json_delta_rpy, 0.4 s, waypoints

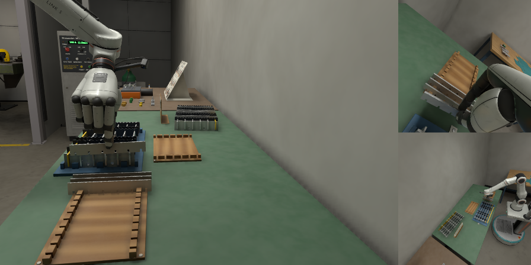R 514 -68 107, -2 -3 -100, -21 -98 3, 0, tips 21 56 176, 23 76 177, 9 64 89, -14 60 79, -31 59 72. Base. Camera 482 -863 344, 33 91 -26, 94 -34 2

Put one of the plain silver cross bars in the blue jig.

{"arm": {"position": {"x": 8.4, "y": 103.3, "z": 6.5}, "rotation": {"roll": 0.2, "pitch": 1.4, "yaw": -1.0}, "thumb": {"thumb_x": 1.9, "thumb_y": 13.5, "thumb_z": -4.5}, "index": {"index_x": 1.8, "index_y": -14.0, "index_z": -5.4}, "middle": {"middle_x": 0.0, "middle_y": -0.1, "middle_z": -0.3}, "ring": {"ring_x": -0.4, "ring_y": 0.0, "ring_z": 0.1}, "little": {"little_x": 0.7, "little_y": -0.4, "little_z": 0.6}}, "base": {"forward": 0.0, "left": -0.1, "turn_left": 0.0}}
